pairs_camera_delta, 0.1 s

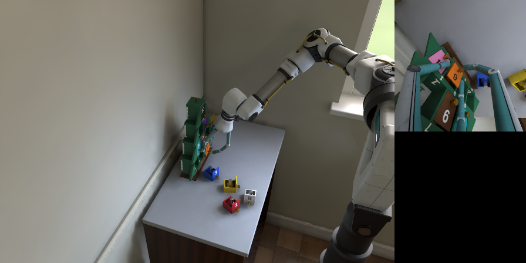R 59 81 1561, -30 69 65, 13 71 -69, 46, tips 0 -37 199, 13 8 200, -29 21 200. Base. Camera 1912, -1 -77 -64

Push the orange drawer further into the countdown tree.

position x=-1 y=+0 z=+0 rotation rx=+0.0 ry=+0.0 rz=+0.0 grip=+6 thumb thumb_x=+0 thumb_y=+0 thumb_z=+0 index index_x=+0 index_y=+0 index_z=+0 middle middle_x=-11 middle_y=-1 middle_z=-2 | base forward=+0 left=+0 turn_left=+0.0
